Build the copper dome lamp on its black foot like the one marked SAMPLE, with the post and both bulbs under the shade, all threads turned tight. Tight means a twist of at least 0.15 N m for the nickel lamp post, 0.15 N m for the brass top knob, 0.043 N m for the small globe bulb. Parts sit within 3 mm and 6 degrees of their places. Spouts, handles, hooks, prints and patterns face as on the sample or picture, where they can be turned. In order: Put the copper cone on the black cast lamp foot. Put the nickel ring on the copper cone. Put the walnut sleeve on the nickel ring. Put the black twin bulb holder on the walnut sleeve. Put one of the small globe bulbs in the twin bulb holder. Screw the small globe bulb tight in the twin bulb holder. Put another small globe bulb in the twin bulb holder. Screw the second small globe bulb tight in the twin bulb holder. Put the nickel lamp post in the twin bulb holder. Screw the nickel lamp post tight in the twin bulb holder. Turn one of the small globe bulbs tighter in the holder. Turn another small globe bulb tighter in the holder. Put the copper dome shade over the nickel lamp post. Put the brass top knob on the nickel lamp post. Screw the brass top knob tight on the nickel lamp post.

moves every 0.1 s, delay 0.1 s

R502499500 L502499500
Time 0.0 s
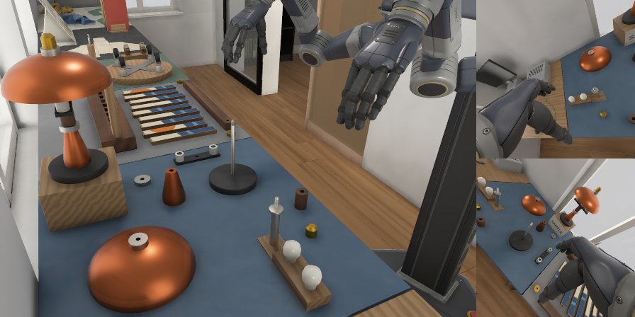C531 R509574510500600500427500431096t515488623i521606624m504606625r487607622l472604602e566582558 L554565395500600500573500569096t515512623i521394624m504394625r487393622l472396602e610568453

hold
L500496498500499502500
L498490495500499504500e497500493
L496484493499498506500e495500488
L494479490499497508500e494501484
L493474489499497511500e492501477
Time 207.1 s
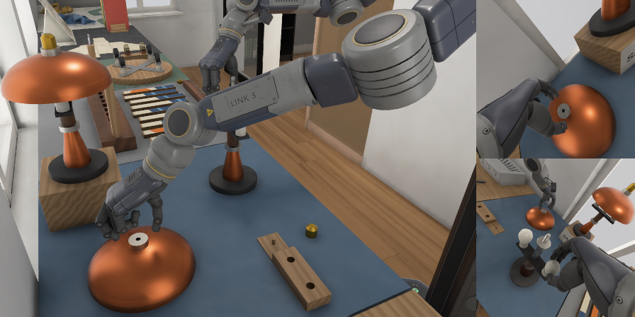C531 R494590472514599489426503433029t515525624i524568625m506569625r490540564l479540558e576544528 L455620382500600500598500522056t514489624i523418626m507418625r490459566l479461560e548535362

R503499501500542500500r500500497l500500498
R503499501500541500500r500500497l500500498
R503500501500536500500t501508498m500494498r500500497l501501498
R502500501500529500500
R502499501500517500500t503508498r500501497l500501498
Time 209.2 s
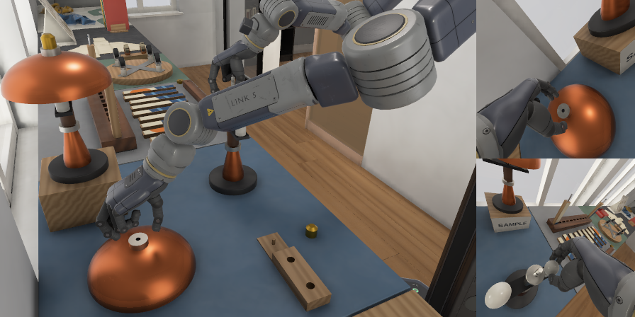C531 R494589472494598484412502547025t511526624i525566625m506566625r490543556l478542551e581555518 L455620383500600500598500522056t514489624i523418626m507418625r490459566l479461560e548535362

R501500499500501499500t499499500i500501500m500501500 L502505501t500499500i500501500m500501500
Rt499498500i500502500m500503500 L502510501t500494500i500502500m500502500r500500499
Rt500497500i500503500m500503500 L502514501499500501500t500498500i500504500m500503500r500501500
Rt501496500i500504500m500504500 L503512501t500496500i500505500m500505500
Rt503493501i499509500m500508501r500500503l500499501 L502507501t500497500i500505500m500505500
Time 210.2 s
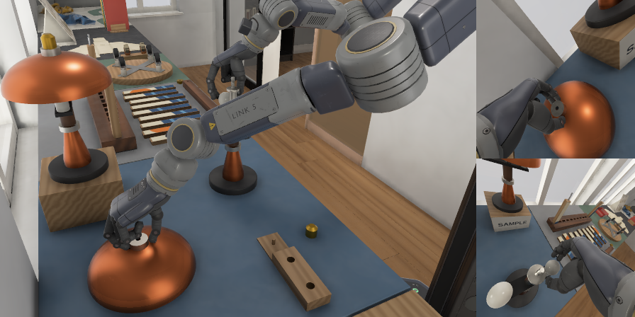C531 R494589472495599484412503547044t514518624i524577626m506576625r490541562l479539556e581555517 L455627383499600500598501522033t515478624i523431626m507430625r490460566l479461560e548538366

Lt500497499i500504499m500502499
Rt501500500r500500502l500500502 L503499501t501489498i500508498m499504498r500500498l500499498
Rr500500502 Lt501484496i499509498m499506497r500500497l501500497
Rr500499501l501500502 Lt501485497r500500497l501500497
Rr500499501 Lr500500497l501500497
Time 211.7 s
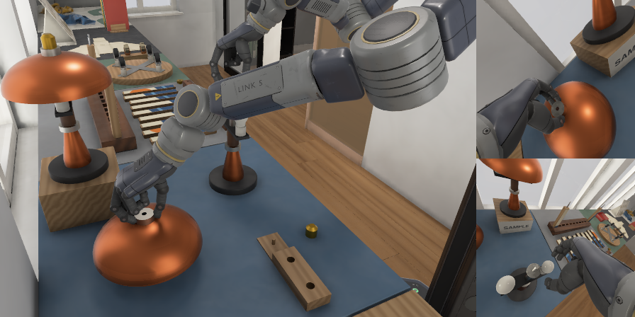C531 R499577470495599484409503541048t515516624i524579626m506578625r490540566l479539560e580553519 L459613389499600500598501521028t515476624i524433625m506433625r490459557l478459552e549534358

R546476483502485500500e507503506 L516454527r500498499e498484489
R549480479502484499500e507504503 L517455528500502499500e496483493
R548485474502484499500e504503498 L517455529500503499500e494483497
R545490468502484499500e500503494 L517456529e493483499
R541497462502484499500e496502490 L517457529501502500500e491483502
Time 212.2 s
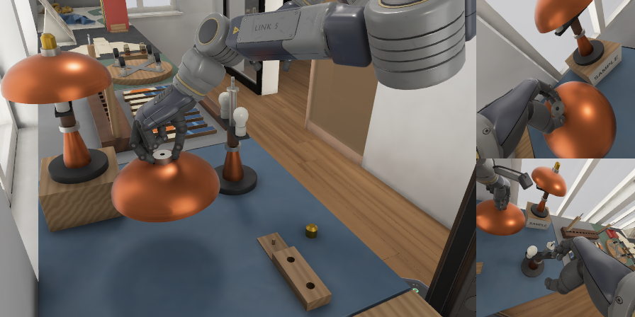C531 R521567461499599487402501517048t515515624i524579626m506578625r490540566l479539560e583555522 L466591402499600499599501517028t515476624i524433626m506433625r490457556l478459551e549525351

R537503458502484500500e493501486 L517457530501503500500e490483504
R530509454502484500500e492500483 L518458530500503500500e489482507
R523516453502484500500e492500481 L519458531e487482511
R517524454502484500500e494501482 L519459532500502499500e487482513
R512531456501484501500e496502484 L519460533500503499500e486482516
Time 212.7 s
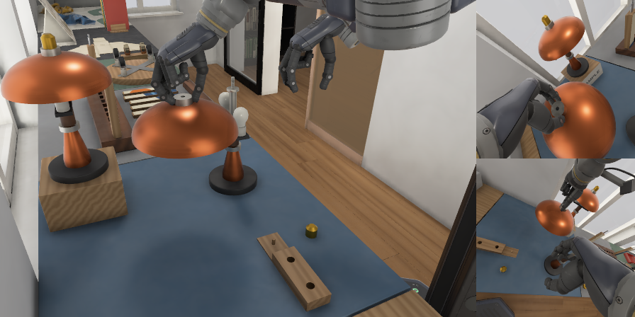C531 R539571435503600492401502484048t515515624i524579626m506578625r490540566l479539560e580555513 L476567419499600500599501513028t515476624i524433626m506433625r490457556l478459551e544516353

R508536460501484501500 L520461534500503500500e486482519
R505541464501484501500 L521463536500502500500e486483522
R504546469501484501500 L522466537500502500500e486482525
R503549475501485502500 L523468539500502500500e487484527
R501551480500485502500 L523475539500502500500e488486530
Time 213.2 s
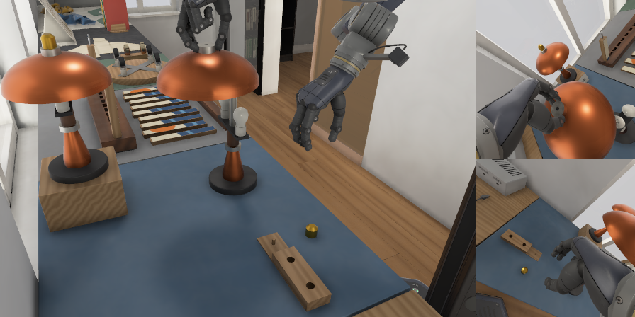C531 R542593415504600497410502455048t515515624i524579626m506578625r490540566l479539560e578556505 L487547438499600500600501508028t515476624i524433626m506433625r490457556l478459551e537506363

R500553485500484502500 L524485540500502500500t503480494e490490531
R501553490501485502500e503504496 L522499537500502500500e492499530
R501550494501486502500e501505496 L518515531500502500500e495507525
R500546496500487501500e500504496 L513530522500502499500e498516518
R499536498500489501500e500500495 L508537514500502500500e500519510
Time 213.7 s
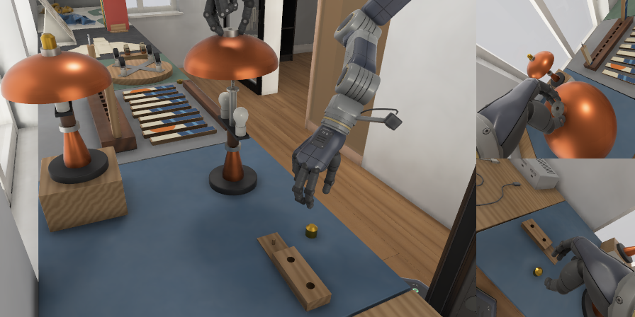C531 R543621408501600500426501432048t515515624i524579626m506578625r490540566l479539560e580558502 L498547457499600500600501504028t516476624i524433626m506433625r490457556l478459551e532504379

R500527500500493501500e500500496 L506537507500502500500e502519505
R501517500500496501500e499499498 L504530503e503516501
R502509500500498501500 L503521502500501500500e502511500
L502514501e501506501
R501500501 L501507500
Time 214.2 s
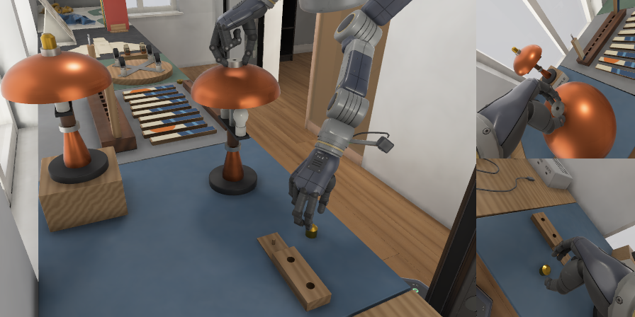C531 R542632408500600500434500425048t515515624i524579626m506578625r490540566l479539560e580558500 L499564460500600500600500502028t516476624i524433626m506433625r490457556l478459551e532512382

L501503500
hold
hold
hold
hold
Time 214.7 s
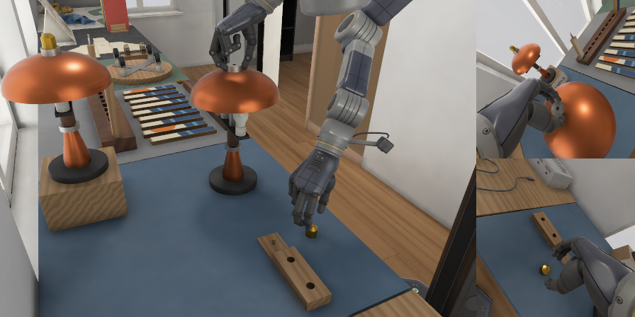C531 R542632408500600500434500425048t515515624i524579626m506578625r490540566l479539560e580558500 L499566460500600500600500502028t516476624i524433626m506433625r490457556l478459551e533513382

hold
hold
Lt501480495i498513496
hold
hold
